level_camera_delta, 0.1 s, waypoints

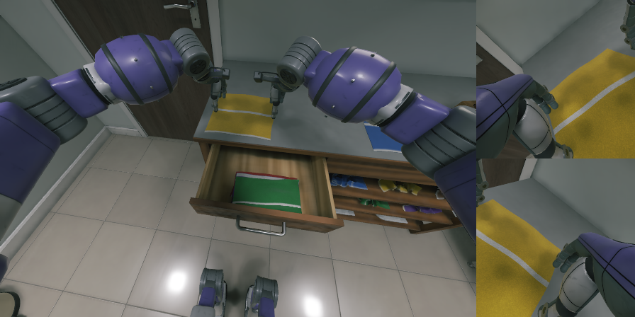R 124 359 457, 0 100 0, 12 0 99, 63, tips 15 8 125, 21 86 125, 4 86 125, -13 86 122. L -68 358 489, 0 100 0, -23 0 -97, 64, tips 15 -7 124, 21 -86 125, 4 -86 125, -13 -87 122. Base. Head 8 56. Camera 1225, 0 83 56, 100 0 0

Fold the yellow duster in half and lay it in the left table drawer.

R492521533501500500499t500500500i500500500m500500500r500500500 L501521534501499500499t500500500i500500500m500500500r500500500 B500500500 E500499
